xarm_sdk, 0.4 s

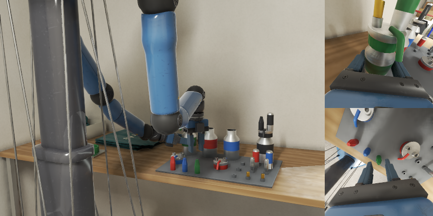R 432 -166 949, 0 0 -100, 79 -62 0, 36. L 649 -29 916, 65 -71 -26, -74 -68 1, 71. Base. Camera -774 -730 1338, 85 51 -16, 51 -86 -3
right.set_servo_cartesian([432.4, -165.5, 949.0, -179.9, 0.1, 51.7])
right.set_gripper_position(325)
left.set_servo_cartesian([649.2, -28.8, 915.9, 178.5, -74.9, -46.0])
left.set_gripper_position(640)
base.move(0.0, 0.0, 0.0)

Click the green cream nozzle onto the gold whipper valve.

right.set_servo_cartesian([420.9, -174.0, 931.8, -180.1, 0.3, 51.8])
left.set_servo_cartesian([649.3, -28.7, 916.5, 178.1, -75.0, -45.6])
left.set_gripper_position(543)
